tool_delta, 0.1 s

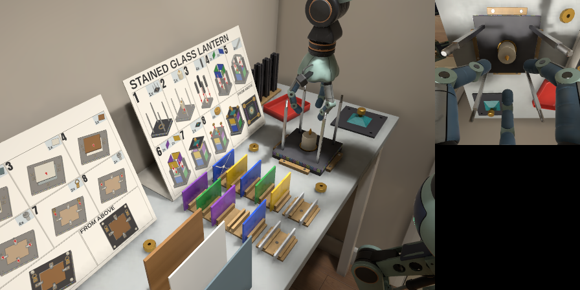R 226 475 811, 0 100 1, -39 -1 92, 52, tips 0 -34 146, 29 17 146, -29 17 146. Base. Camera 1396, -2 58 81, 100 3 0

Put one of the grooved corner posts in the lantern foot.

R500501459501500500491t500504500i496498500m504498500 B500500500
